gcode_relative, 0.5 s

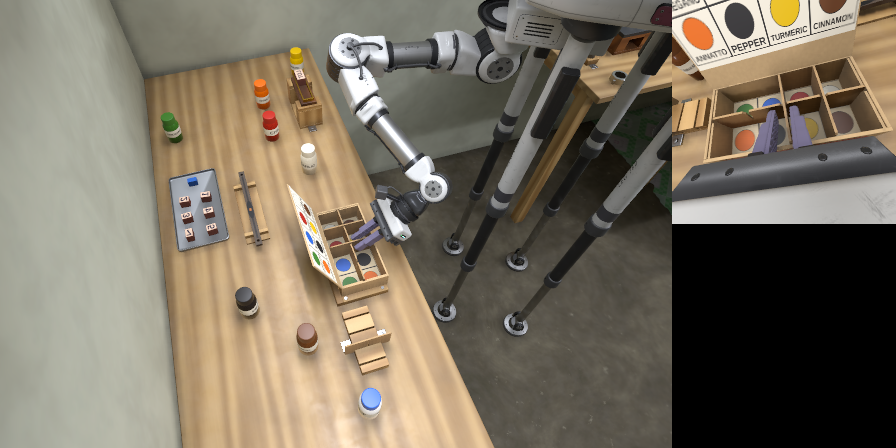R 459 451 851, 66 42 -62, 54 -84 0, 18. Base. Camera 356 1015 1755, 15 -55 -82, -96 -26 0

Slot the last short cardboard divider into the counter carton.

G91 G1 X-24.4 Y26.4 Z46.2 A0.6 B-0.4 C0.0 S27.8
